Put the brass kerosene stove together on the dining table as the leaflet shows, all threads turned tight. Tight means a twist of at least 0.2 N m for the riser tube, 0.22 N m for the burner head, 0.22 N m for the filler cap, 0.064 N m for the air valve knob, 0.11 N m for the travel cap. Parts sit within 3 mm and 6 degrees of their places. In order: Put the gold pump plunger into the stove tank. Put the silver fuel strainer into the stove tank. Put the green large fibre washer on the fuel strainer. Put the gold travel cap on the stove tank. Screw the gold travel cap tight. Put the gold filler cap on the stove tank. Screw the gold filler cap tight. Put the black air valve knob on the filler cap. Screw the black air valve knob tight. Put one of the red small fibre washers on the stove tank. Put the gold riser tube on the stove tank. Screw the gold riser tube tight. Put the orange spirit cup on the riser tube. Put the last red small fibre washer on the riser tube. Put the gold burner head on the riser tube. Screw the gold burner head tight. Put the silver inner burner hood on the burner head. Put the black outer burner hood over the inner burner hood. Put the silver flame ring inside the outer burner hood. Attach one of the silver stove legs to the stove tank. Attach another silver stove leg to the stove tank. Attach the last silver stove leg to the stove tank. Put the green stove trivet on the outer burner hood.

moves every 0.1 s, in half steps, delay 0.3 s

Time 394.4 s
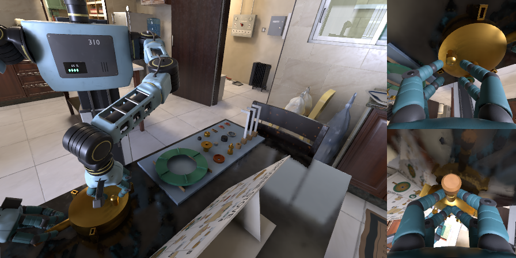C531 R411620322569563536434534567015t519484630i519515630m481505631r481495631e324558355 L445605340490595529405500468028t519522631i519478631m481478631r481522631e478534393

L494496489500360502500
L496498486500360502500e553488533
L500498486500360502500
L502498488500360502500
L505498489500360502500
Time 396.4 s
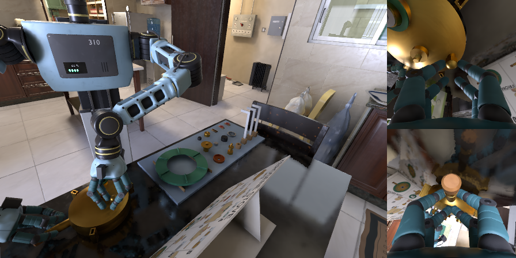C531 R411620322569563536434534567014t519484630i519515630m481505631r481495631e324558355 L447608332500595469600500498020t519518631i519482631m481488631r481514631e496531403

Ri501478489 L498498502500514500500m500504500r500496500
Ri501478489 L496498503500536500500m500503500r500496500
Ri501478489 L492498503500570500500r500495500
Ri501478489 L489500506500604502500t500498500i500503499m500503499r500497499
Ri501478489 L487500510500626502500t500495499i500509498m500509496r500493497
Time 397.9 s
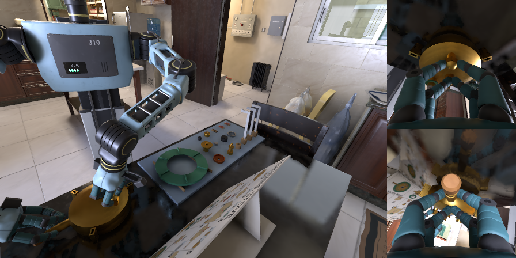C531 R411620322569563536434534567015t519484630i519515630m481505631r481495631e324558355 L443608338471595510467500405016t519516630i519484631m481496631r481507631e491536401

Ri502478489 L514498510500642500500
Ri502478489 L515498506500642500500
Ri502478489 L517498504500644500500
Ri502478489 L516498500498644498500
Ri502478489 L516498496498644498500
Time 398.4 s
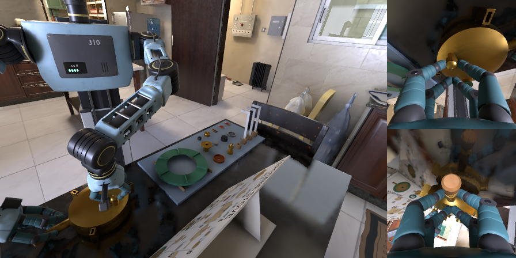C531 R411620322569563536434534567015t519484630i519515630m481505631r481495631e324558355 L446608340493595531402500480016t519516630i519484631m481496631r481507631e478536393

Ri502478489 L515498494500642498500
Ri502478489 L513498490500642500500
Ri502478489 L511498488500642500500
Ri502478489 L506498487500642500500
Ri502478489 L504498487500642500500
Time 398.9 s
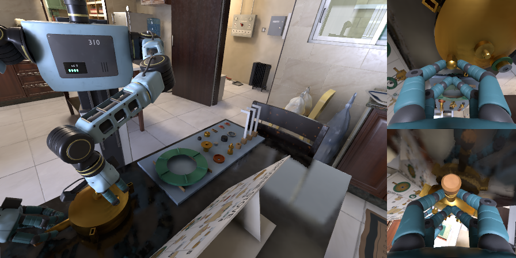C531 R411620322569563536434534567015t519484630i519515630m481505631r481495631e324558355 L450608339523595521433500574016t519516630i519484631m481496631r481507631e473533391

Ri502478489 L500498486500642500500e540468513
Ri502478489 L496498488500628500500
Ri502478489 L497498492500604500500i501511496
Ri502478489 L497498496500572500500t500497499i500505498m500506497r500494497
Ri502478489 L498498498500544500500t500501500i500499500m500499500r500501500
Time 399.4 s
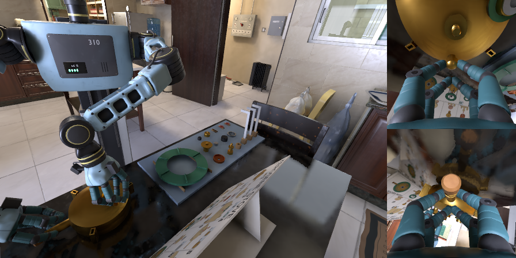C531 R411620322569563536434534567015t519484630i519515630m481505631r481495631e324558355 L450608335530595491531500595016t519516630i519484631m481496631r481507631e481527393

Ri502478489 L500498500500518500500t500503500i500498500m500497500r500502500
Ri502478489 L500498502500500500500t500505500i500496500m500496500r500504500
Ri502478489 L503496504500478500500t500508500i500492500m500486500r500513500
Ri502478489 L503492506500456502500t499505501m500485500r500513500
Ri502478489 L505486509500424500500t499501501i500498500
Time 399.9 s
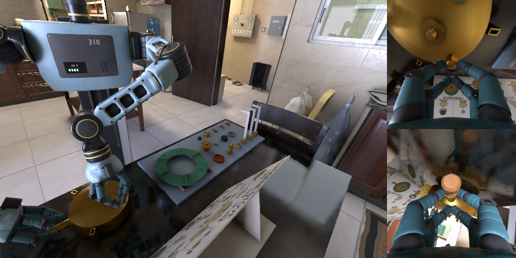C531 R411620322569563536434534567015t519484630i519515630m481505631r481495631e324558355 L450608334524595479567500574020t519518630i519482631m481493631r481509631e485524395

Ri502478489 L504484514500392500500m500493500
Ri502478489 L504486518500370500500
Ri502478489 L499492520500360500500r500501500
Ri502478489 L497496521500358500500
Ri502478489 L495498519500356498500
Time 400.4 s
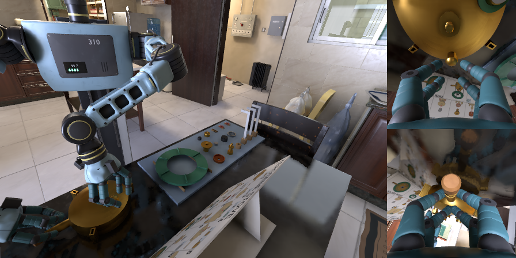C531 R411620322569563536434534567015t519484630i519515630m481505631r481495631e324558355 L451606335530595493524500597030t518523631i519477631m481478631r481522631e482525394

Ri502478489 L492498517500356498500
Ri502478489 L488500516500356500500
Ri502478489 L488498512500356500500
Ri502478489 L485500508500356500500
Ri502478489 L487498506500356500500
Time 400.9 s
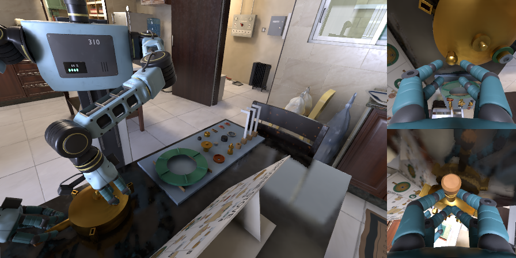C531 R411620322569563536434534567015t519484630i519515630m481505631r481495631e324558355 L450605339521595523428500569029t518523631i519477631m481477631r481522631e474530391

Ri503478489 L484500502500356500500
Ri503478489 L486498498500356500500
Ri503478489 L487498496500356500500
Ri503478489 L489498493500356500500
Ri503478489 L491498491500356502500
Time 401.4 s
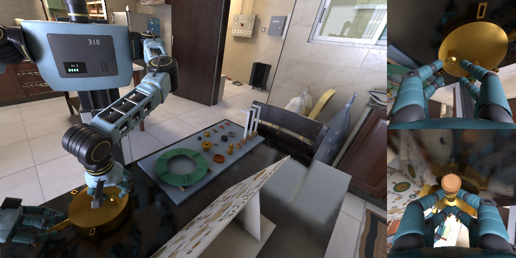C531 R411620322569563536434534567015t519484630i519515630m481505631r481495631e324558355 L445606340491595529404500471029t518523631i519477631m481477631r481522631e477534393

Ri503478489 L494498487500354502500e562494536
Ri503478489 L498498486500354502500e555484533
Ri503478489 L500498486500356502500e547482530
Ri503478489 L502498488500356502500
Ri503478489 L507498489500356502500
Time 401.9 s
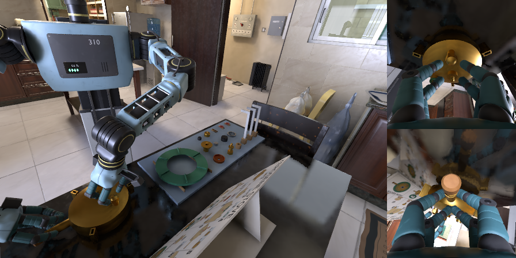C531 R411620322569563536434534567015t519484630i519515630m481505631r481495631e324558355 L443605337471595506478500402029t518523631i519477631m481477631r481522631e491535400

Ri503478489 L509498491500356502500
Ri503478489 L511502492498354502500
Ri503478489 L513508494498354502500
Ri503478489 L512510496498370502500
Ri503478489 L510514499498392500500t500498500i500501500m500502500r500499500
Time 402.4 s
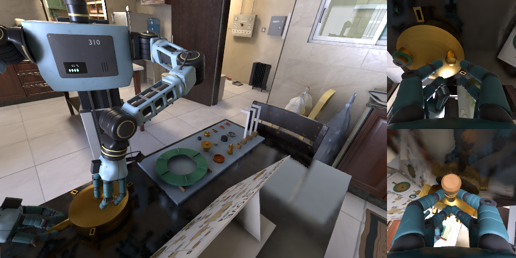C531 R411620322569563536434534567015t519484630i519515630m481505631r481495631e324558355 L444606334480595478574500433029t518523631i519477631m481477631r481522631e498530405

Ri503478489 L508510501498424500500t500494500i500504500m500505500r500495500
Ri503478489 L504506501500454500500m500505500
Ri503478489 L504502501500476500500t500494500i500504500m500505500r500495500
Ri503478489 Lt500499500i500504500m500505500r500495500
Ri503478489 Li500499500m500505500r500495500
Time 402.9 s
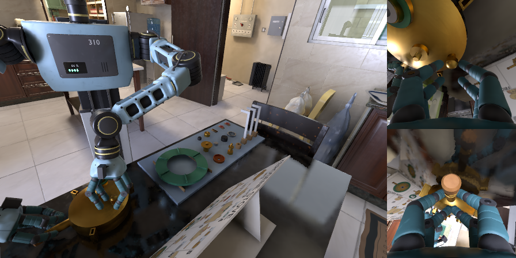C531 R411620322569563536434534567015t519484630i519515630m481505631r481495631e324558355 L447608332502595469600500507024t518519631i519479631m481480631r481520631e495530402

Ri503478489 Lm500505500r500495500
Ri503478489 Li500499500m500505500r500495500
Rt500512496i503478489 Lm500505500r500495500
Ri503478489 Lm500505500r500495500
Ri503478489 Lm500505500r500495500
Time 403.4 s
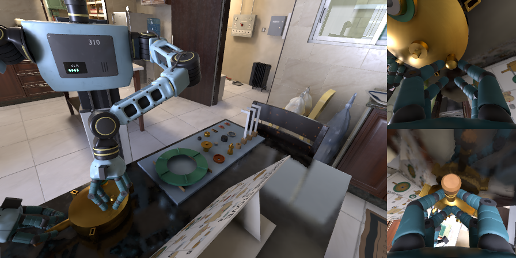C531 R411620322569563536434534567015t519484630i519515630m481505631r481495631e324558355 L447608332505595470599500514022t518518632i519480631m481487631r481513631e495530402

Ri503478489 L498498502500506500500m500505500r500495500
Ri503478489 L496498503500526500500t500497499i500503499m500502499r500498499
Ri503478489 L494498503500554500500t500494498i500508498m500506497r500494497e514492510
Ri503478489 L490500503500590500500t500490496i500512496m500511494r500490494
Ri503478489 L487498506500620500500i500512496m500512494r500489494
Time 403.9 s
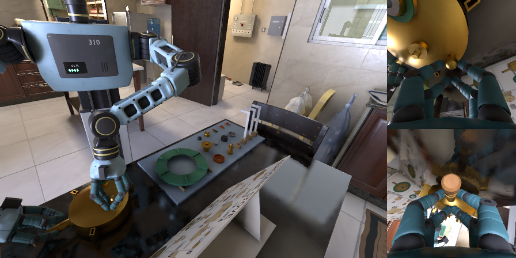C531 R411620322569563536434534567015t519484630i519515630m481505631r481495631e324558355 L447608332504595470599500512022t518518632i519480631m481493632r481507631e495530402

Ri503478489 L485498508498638502500t500491497r500489495
Ri503478489 L486498512498646502500i500511496
Ri503478489 L488498514498648502500
Ri503478489 L490498518498648500500
Ri503478489 L495498519498648502500
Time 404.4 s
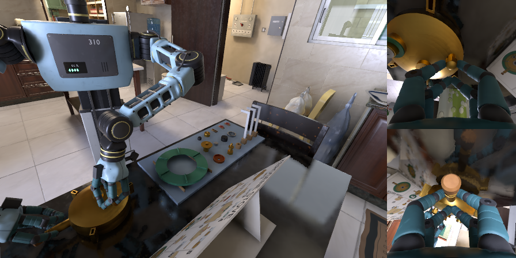C531 R411620322569563536434534567015t519484630i519515630m481505631r481495631e324558355 L444608333482595476581500441016t519516631i519483630m481494630r481506630e498530404

Ri503478489 L497498521500648502500
Ri503478489 L501498520500648502500
Ri503478489 L505498520498642502500
Ri503478489 L506498515498622500500
Ri503478489 L506498513500594500500
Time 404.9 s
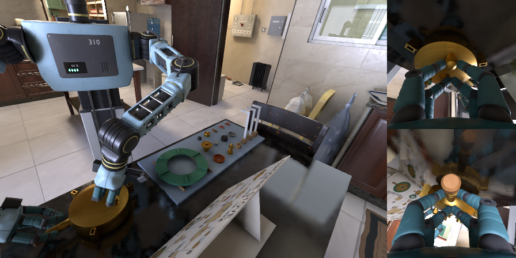C531 R411620322569563536434534567015t519484630i519515630m481505631r481495631e324558355 L443608337470595504487501401016t519515631i519483630m481494630r481506630e493535402

Ri503478489 L505498509500556500500
Ri503478489 L503498506500528500500
Ri503478489
Ri503478489
Ri504478489
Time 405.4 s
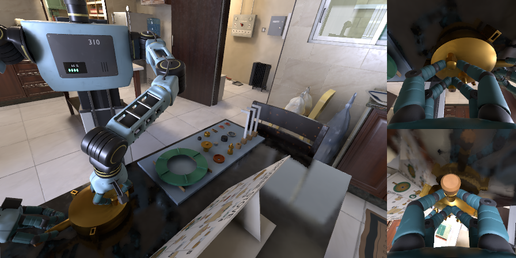C531 R411620322569563536434534567015t519484630i519514630m481505631r481495631e324558355 L444608340479595524425500434016t519515631i519483630m481494630r481506630e483536396

Ri504478489
Ri504478489 L503498504498508498500t500489496i500516494m500516492r500485492
Ri504478489 L503498506498524498500t500488495i500517493m500517491r500484491
Ri504478489 L505498505500536500500i500518493r500483491
Ri504478489 L505498505500544500500
Ri504478489 L505498505500546500500
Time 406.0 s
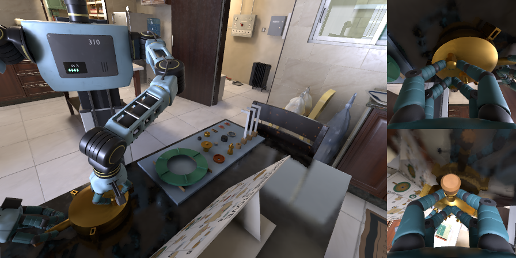C531 R411620322569563536434534567015t519484630i519514630m481505631r481495631e324558355 L444608340481595525421500438016t519515631i519483630m481495630r481506630e482536395

Ri504478489 L507498505498546500500
Ri504479489 L507498505498546500500
Rt500513495i504479489 L507498505500546500500
Ri504479489 L506498503500546498500
Ri504479489 L506498503500546498500
